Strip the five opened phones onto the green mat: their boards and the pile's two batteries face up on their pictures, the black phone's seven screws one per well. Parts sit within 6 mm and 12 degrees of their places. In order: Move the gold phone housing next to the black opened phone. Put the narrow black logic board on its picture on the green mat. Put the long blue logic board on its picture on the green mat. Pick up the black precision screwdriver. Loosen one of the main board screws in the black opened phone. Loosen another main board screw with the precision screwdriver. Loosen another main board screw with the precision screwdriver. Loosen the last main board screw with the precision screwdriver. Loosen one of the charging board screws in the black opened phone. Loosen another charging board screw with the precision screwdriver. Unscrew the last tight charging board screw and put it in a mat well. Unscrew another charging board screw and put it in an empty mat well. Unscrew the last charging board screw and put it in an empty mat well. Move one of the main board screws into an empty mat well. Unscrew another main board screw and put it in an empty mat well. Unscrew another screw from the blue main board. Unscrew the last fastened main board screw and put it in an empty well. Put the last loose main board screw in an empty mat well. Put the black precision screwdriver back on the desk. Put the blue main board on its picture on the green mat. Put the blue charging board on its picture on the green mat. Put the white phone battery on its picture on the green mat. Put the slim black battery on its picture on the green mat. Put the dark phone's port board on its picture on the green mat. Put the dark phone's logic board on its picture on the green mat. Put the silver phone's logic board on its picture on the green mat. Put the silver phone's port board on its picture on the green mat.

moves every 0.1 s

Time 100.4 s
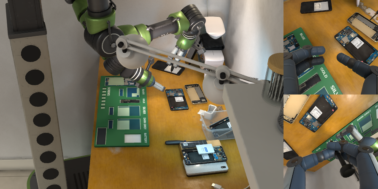C536 R532726608465593494452477415000t500500626i512501629m488514630e471663549 L513747606537570560579510440022t500520629i512481631m488481631e438663646

R490545531492495486500t500515487i500487491m500482490
R490545530492495486500t500516486i500487490m500482489 L499501500
R490544530492495486500t500515487i500487491 L499501500
R491538524494496489500t500514488i500486491m500489494
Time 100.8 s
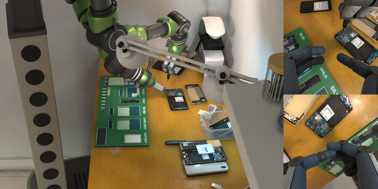C536 R529742618480596483454475415000t500502624i512501628m488505627e473662552 L513748606537570560579510440022t500520629i512481631m488481631e438663646

R493530516497498493500 L499501500
R496520508499499496500 L499501500
R498513503i500485491
Rt500515488
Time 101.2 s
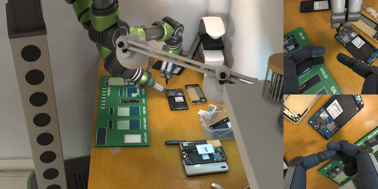C536 R528749621485597480454475415000t500502624i512501628m488505627e474662556 L513748607537570560579510440022t500520629i512481631m488481631e438663645

hold
Rm500489493
R499500499
Ri500484490
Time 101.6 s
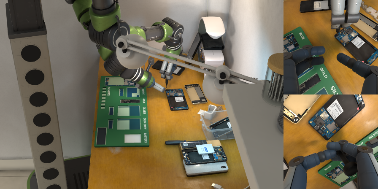C536 R528749621485597481454476415000t500503625i512501629m488505628e474662556 L513748606537570560579510440022t500520629i512481631m488481631e438663645

Rt500515487
Lt500501501i500499501m500499501
Lt500511510i500489509m500490509
Lt500530518i500470517m500471517
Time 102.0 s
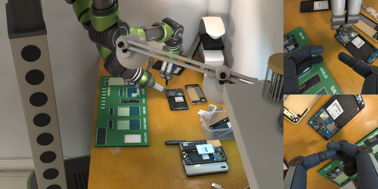C536 R528750621485597481454476415000t500503625i512501629m488505628e474662556 L513748606537570560579510440036t500527636i512475637m488474637e438663645

Lt500542515i500455515m500456515
Lt500541505i500461506m500462506
Lt500525499i500478500
Lt500513498i500488498m500487498
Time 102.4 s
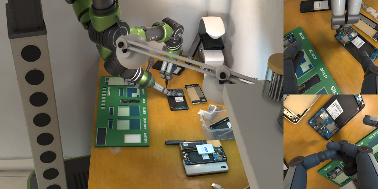C536 R528750621485597481454476415000t500503625i512501629m488505628e474662556 L513748606537570560579510440123t500572646i512431648m488432648e438663645

Ri500485490
Rt500514487 Lm500496499
L499500499500501500500t500495500i500504500m500504500
L500500498501502500500
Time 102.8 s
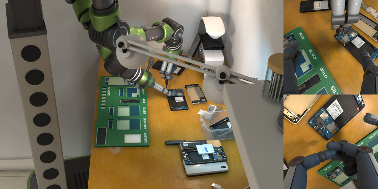C536 R528750621485597481454476415000t500503625i512501629m488505628e474662556 L513748606537570560579510439126t500572646i512429647m488429647e438663645

L502500497502503500500i500504500m500504500
Rt500515487i500484490 L503501496502505500500t500496499i500503499m500504499
L504501495502506500500t500496500i500504500
L504502495503507500500t500496500i500504500m500504500
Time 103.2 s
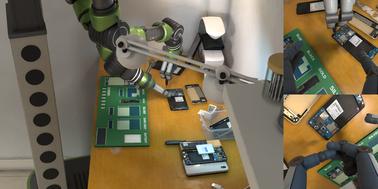C536 R528750621485597481454476415000t500503625i512501629m488505628e474662556 L514749605541569560575511435115t500567646i512434647m488434646e439663645

R500499501m500488493 L504501495503507500500t500495500i500504500m500505500
R500499501499500500500 L504501494503507500500i500504500m500505500
L504501494503507500500t500496500i500504500m500505500
R499500500m500488492 L505502494503507500500t500496500i500504500m500505500
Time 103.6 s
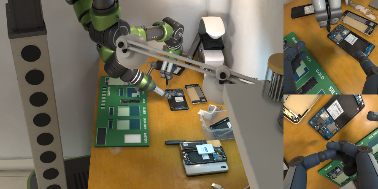C536 R528749621485597480454475415000t500503625i512501629m488504628e475662556 L516749603546567559570514430105t500561646i512439647m488440647e439663644

L505502495503507500500t500495500i500504500m500505500
R499500500500499500500 L505502495503507499500t500496500i500504500m500505500
Ri500484489 L504502495503506499500t500495500i500504500m500505500
L504501494503507499500t500495500i500504500m500505500
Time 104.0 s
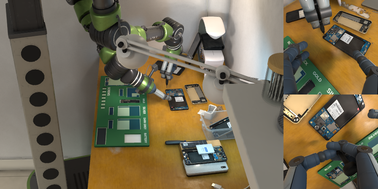C536 R528750621485597480455475414000t500503625i512501629m488504628e475662556 L518750601551564557564516425094t500556646i512444647m488446647e440663642

L504501494502507500500t500495500i500504500m500505500
L504501495503507500500t500495500i500504500m500505500
L504502495503507499500t500495500i500504500m500505500
L504502495503507499500t500495500i500504500m500505500
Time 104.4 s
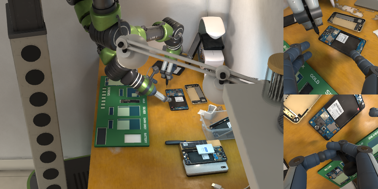C536 R528750621485597480455475414000t500503625i512501629m488504628e475662556 L520751600556562555558519421082t500550646i512449647m488452646e441662642

L504502494502507499500t500495500i500504500m500505500
R499499500499500500500 L504501494502506499500t500495500i500505500m500505500
L504501494503506499500t500495500i500505500m500505500
L504501494503507499500t500495500i500505500m500505500
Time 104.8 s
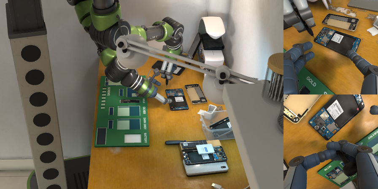C536 R528750621485597479455474415000t500503625i512501629m488504628e475662557 L522751597560560553552521417071t500544646i512454647m488458646e441662640

L504502495503507499500t500495500i500505500m500505500
L504502495503507499500t500495500i500505500m500505500
L505502495503507499500t500495500i500505500m500505500
R500500501500499500500 L505501495502507498500t500495500i500505500m500505500
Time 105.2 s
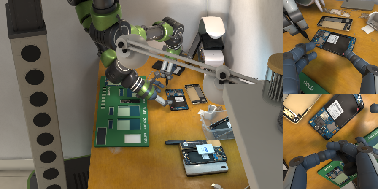C536 R528750621485597479455474415000t500503625i512501629m488504628e475662557 L523752596565557550545523414059t500538646i512460647m488464646e442662639

L504501495502507498500t500495500i500505500m500505500
L504501495502507498500t500495500i500505500m500505500
R499499500 L504502495503507499500t500495500i500505500m500505500
L504502495503507499500t500495500i500505500m500505500
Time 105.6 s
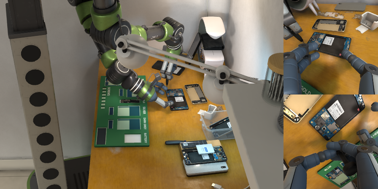C536 R528750621485597479456474414000t500503625i512501629m488504628e475662557 L525753594570555546538525411047t500532646i512466647m488469647e443662639

L504502495502507499500t500495500i500505500m500505500
R499499500499500501500 L504501495502507498500t500495500i500505500m500505500
L504502495502506498500t500494500i500505500m500505500
L504502495503506498500t500495500i500505500m500505500
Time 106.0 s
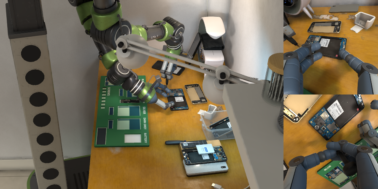C536 R528750621484596478456473414000t500503625i512501629m488504628e476662557 L527753592575552541532527409035t500525646i512471647m488475647e443662638

L505502494503507498500t500495500i500506500m500505500
L505501495502507498500t500495500i500506500m500505500
L505501494502507498500t500495500i500506500m500505500
L504501495502507498500t500495500i500506500m500505500
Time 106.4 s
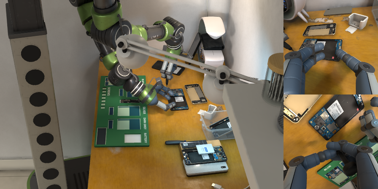C536 R528750621484596478456473414000t500503625i512501629m488504628e476662558 L529754590579549537525529408023t500519646i512478647m488481647e445661637

R500500501 L504501495502507498500t500495500i500506500m500505500
L503501497502505498500t500495500i500506500m500505500
L502501498501504499500t500495500i500506500m500505500
Lt500496500i500506500m500505500
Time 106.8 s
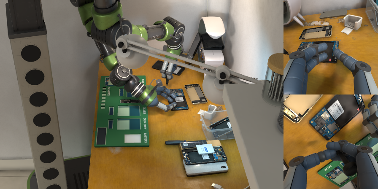C536 R528750622484596478456473414000t500503625i512501629m488504628e476661558 L530754589582547533520530407010t500513646i512485647m488487647e446661636

Lt500499500i500503500m500501500
Lt500494498i500504499m500504499
Lt500499500i500502500m500502500
Lt500496499i500503499m500503499
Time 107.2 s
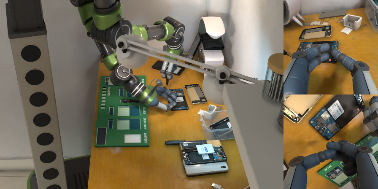C536 R528750622484596478456473414000t500503625i512501629m488504628e476661558 L530754589582547532519530407003t500510645i512489647m488490646e446661636

Lt500502501i500501500m500500501
R499501500500499499500 L499504500
R498502500 L499510499500499499500m500499500
R498504500 L499512499
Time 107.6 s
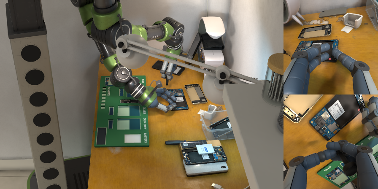C536 R528750622485596478456473414000t500503625i512501629m488504628e476662558 L530756589582547533520530407004t500511646i512490647m488490647e447661634

R499504499 L500511498
R499505499501500499500 L499508499
R499504500 L499506500
R499503500 L499504500
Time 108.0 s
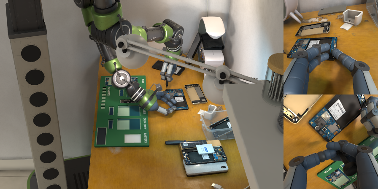C536 R528752621486597478456474414000t500503625i512501629m488504628e476662558 L530759588582547533520530407005t500511646i512490647m488490646e451659628

R499501501
hold
Lm500501500
hold
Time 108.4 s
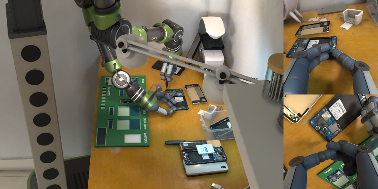C536 R528752622486597478456474414000t500503625i512501629m488504628e476661558 L531760588582546533520530407005t500511646i512490647m488489646e452658627

hold
Lm500502500
R500500500
R500501500
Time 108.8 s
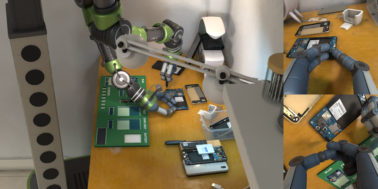C536 R528752622486597478456474414000t500503625i512501629m488504628e476661558 L531760588582546533521530407005t500511646i512490647m488489647e452658627

R500503500 Lm500502500
R500504500
R500505500
hold
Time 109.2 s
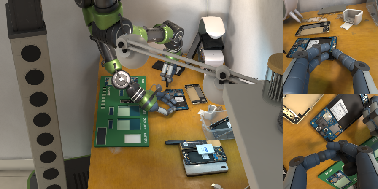C536 R529754622486597478456474414000t500503625i512501629m488504628e477661559 L531760588582546533521530407005t500511646i512490647m488489647e452658627

Lm500503500
hold
Rt500515487 Lm500502499
Lm500502499
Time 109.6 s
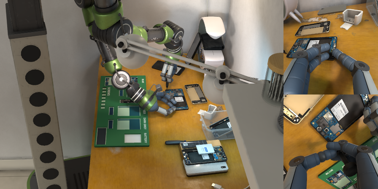C536 R529754622486597478456474414000t500503625i512500629m488504628e477661559 L531760588582546533521530407004t500511646i512490647m488490647e452658627

hold
Lm500502499
hold
hold
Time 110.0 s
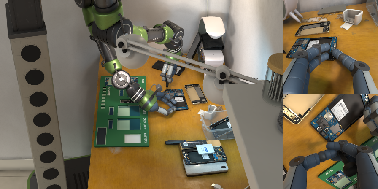C536 R529754622486597478456474414000t500503625i512500629m488504628e477661559 L531760588582546533521530407004t500511646i512490647m488490647e452658627

hold
hold
hold
hold
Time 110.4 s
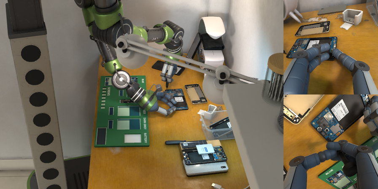C536 R529754622486597478456474414000t500503625i512500629m488504628e477661559 L531760588582546533521530407005t500511646i512490647m488490647e452658627

hold
R495501501500476500500
R492501502500452500500 Lt500499499
R490501502500433500500 Lm500501499
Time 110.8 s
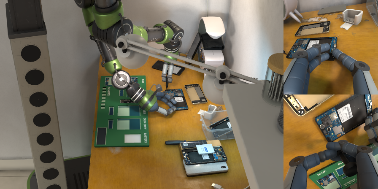C536 R528754622493596475485474405000t500503625i512500629m488504628e477661559 L531760588582546533520530407005t500511645i512490647m488490647e452658627

R489501501501426500500
R489501499501424500500
R490501496501423501500 Lm500501500
R491501494500423501500
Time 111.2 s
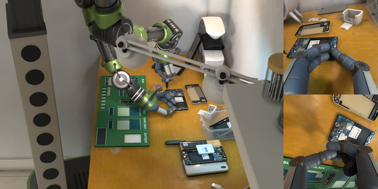C536 R525754622515597479564474427000t500503625i512500629m488504628e477661560 L531760588582546533521530407004t500511645i512490647m488491646e452658627

R493501492500423501500
R494501491500423501500
R496501490500423501500
R498501490499423501500
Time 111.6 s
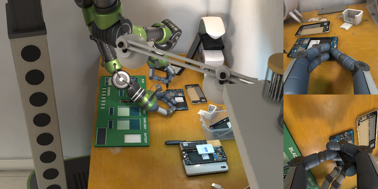C536 R524754619526597499596474504000t500503625i512500629m488504628e476661559 L531760588582546533521530407004t500511645i512490647m488490646e452658627

R500501490499423501500 Lm500500501
R503501491499423501500
R504501491499423500500
R506501493499423500500 Lt500500501m500501500
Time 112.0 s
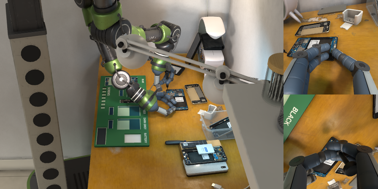C536 R525754617517596520557474578000t500503625i512500629m488504628e476661558 L531760588582546533521530407004t500511645i512490647m488489647e452658627

R507501495499423500500
R508501497499423500500 Lm500502499
R508501499499423499500
R508501501499423499500
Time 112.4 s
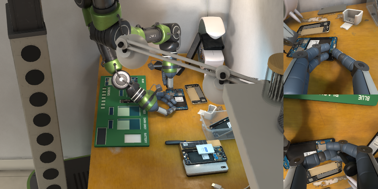C536 R528754617495596526475473593000t500503625i512500629m488504628e475662557 L531760588582546533521530407005t500511646i512490647m488489647e452658627

R508501503499423499500
R507501505499423499500 Lm500503499
R505501507499423499500
R503501508500423499500
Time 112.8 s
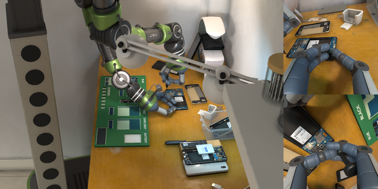C536 R530754618477596512412474539000t500503625i512500629m488504628e476662558 L531760588582546533521530407004t500511646i512490647m488489647e452658627

R501501509500423499500
R500501508501425499500 Lm500503498
R498501508501428499500
R498501506501445499500
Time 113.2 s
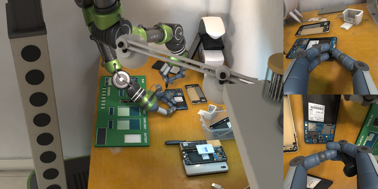C536 R530754621475596491413474459000t500503625i512500629m488504628e476661558 L531760588582546533521530407004t500511646i512490647m488490646e452658627

R498501503501468499500 Lm500503499
R498500500
R498498499 Lt500500499m500503500
R498496499
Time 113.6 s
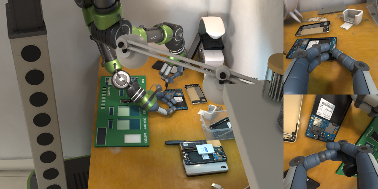C536 R529754621478597487422474443000t500503625i512500629m488504628e476661558 L531760588582546533521530407004t500511646i512490647m488490646e452658627

R499495499
R499495500
hold
hold
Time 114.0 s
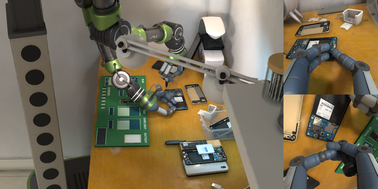C536 R529752621478597487422475443000t500503625i512500629m488504628e475662557 L531760588582546533521530407004t500511645i512490647m488491646e452658627

hold
hold
Lm500502500
hold
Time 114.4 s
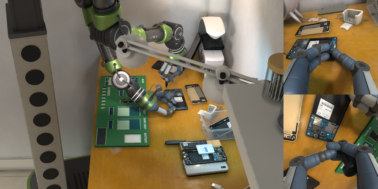C536 R529752621478597487422475443000t500503625i512500629m488504628e475662557 L531760588582546533521530407004t500511645i512490647m488491647e452658627

hold
hold
Lm500501499
hold
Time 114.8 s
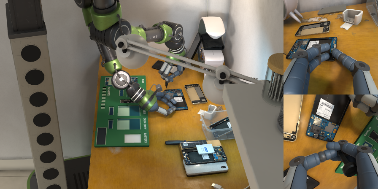C536 R529752621478597487422475443000t500503625i512500629m488504628e475662557 L531760588582546533521530407004t500511645i512490647m488491646e452658627

hold
Lm500501500
hold
hold
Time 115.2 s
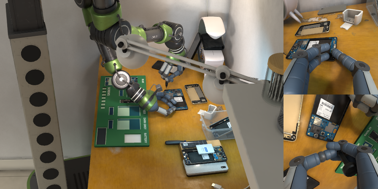C536 R529752621478597487422475443000t500503625i512500629m488504628e475662557 L531760588582546533521530407004t500511645i512490647m488490646e452658627

hold
hold
hold
Lm500501500
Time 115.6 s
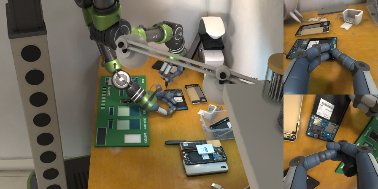C536 R529752621478597487422475443000t500503625i512500629m488504628e475662557 L531760588582546533521530407004t500511645i512490647m488490646e452658627

hold
hold
hold
hold
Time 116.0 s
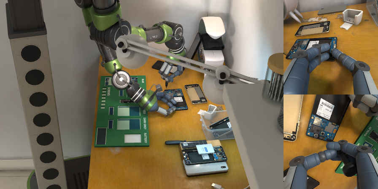C536 R529752621478597487422475443000t500503625i512500629m488504628e475662557 L531760588582546533521530407004t500511645i512490647m488490647e452658627

hold
R500499500
R500495499500503499500
R500492498499509499500
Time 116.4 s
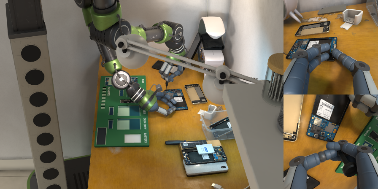C536 R530751621478597488421475445000t500503625i512500629m488504628e475662557 L531760588582546533521530407004t500511645i512490647m488490647e452658627

R499493497499526498500
R499496497498543497500
R499499497497556496500
R500501497496560496500
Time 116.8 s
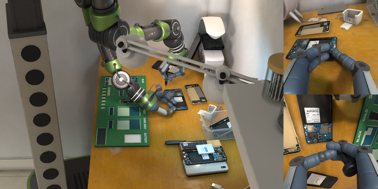C536 R529750620477597496403476489000t500503625i512500629m488504628e474662556 L530760588582546533521530407004t500511645i512490647m488490647e452658627

R501502497496562496500
R501502497495562497500
R502502497495562498500
R502502498495562499500
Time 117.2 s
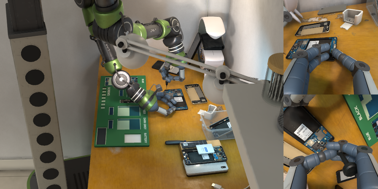C536 R530751619481598507420480557000t500503625i512500629m488504628e477661561 L531760588582546533521530407004t500511645i512490647m488490647e452658627

R503501498496562500500
R503500499497562501500
R503499500499562500500
R503499501500562499500
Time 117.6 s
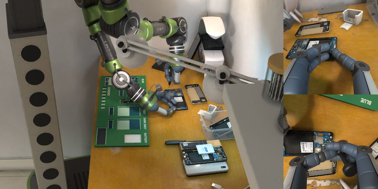C536 R531752619489598516479482596000t500503625i512500629m488504628e482659566 L531760588582546533521530407004t500511645i512490647m488490647e452658627

R503499501501562499500
R504497502501561499500
R505497502501561499500
R504497503500561498500
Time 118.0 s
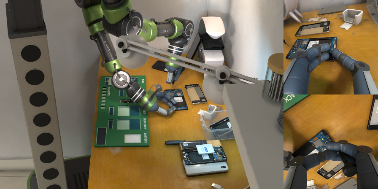C536 R533751620504598520548481586000t500503625i512500629m488504628e485658566 L531760588582546533521530407004t500511645i512490647m488490647e452658627

R504497503500562498500
R504497503500562498500
R505497503500562499500i500484490
R506497503499562499500
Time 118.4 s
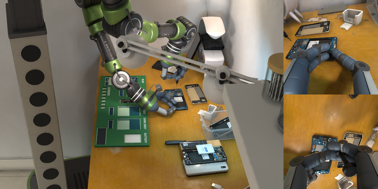C536 R535750621518598511592479532000t500503625i512500629m488504628e484659565 L531760588582546533521530407004t500511645i512490647m488490647e452658627

R505497503499562499500t500515487 Lm500501499
R505497504499562499500
R505497504499562499500
R505497504499562499500
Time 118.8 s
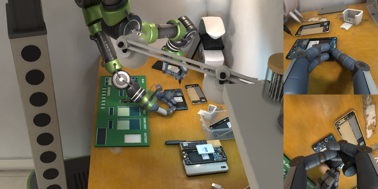C536 R537749622521598494590478463000t500503625i512500629m488504628e484659563 L531760588582546533521530407004t500511645i512490647m488490646e452658627

R506497504498562499500 Lt500500501
R506497504498562500500 Lm500501500
R506497504499562500500
R506497504499562500500 Lt500501500
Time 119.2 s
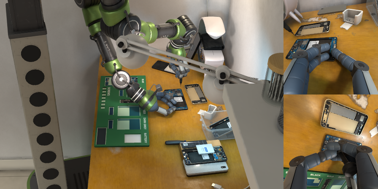C536 R540749623511597479543476413000t500503625i512500629m488504628e483660563 L531760588582546533521530407003t500510646i512490647m488490646e452658627

R506498503499562500500
R506498503499562501500
R505499503499562501500
R504500503500558501500
